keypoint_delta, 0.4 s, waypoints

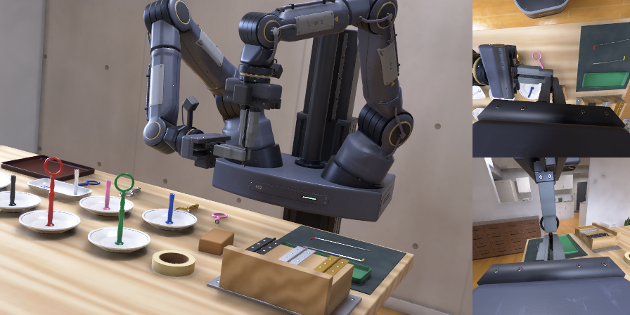R 45 273 1314, 80 -3 -60, -60 -1 -80, 6. L 51 241 1308, 0 100 -1, 80 -1 -60, 4. Camera 1223, 3 21 98, 99 -12 0

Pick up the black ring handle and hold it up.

R500500500511501517487500485 L500500499496500505504499500
